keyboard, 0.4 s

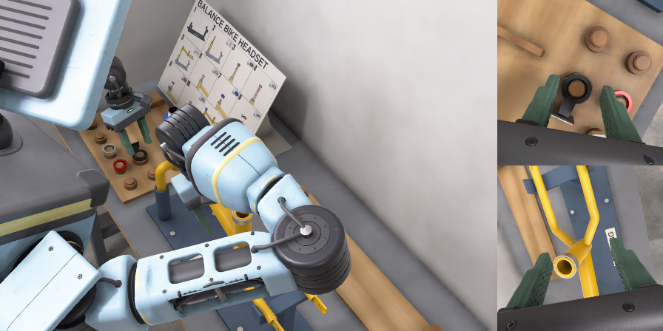R -22 941 764, 32 95 -6, -85 26 -46, 65. L -256 1206 1208, 26 94 -23, -68 1 -73, 46. Base. Camera 1276, 2 73 69, 100 -2 0

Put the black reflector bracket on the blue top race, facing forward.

L> f23
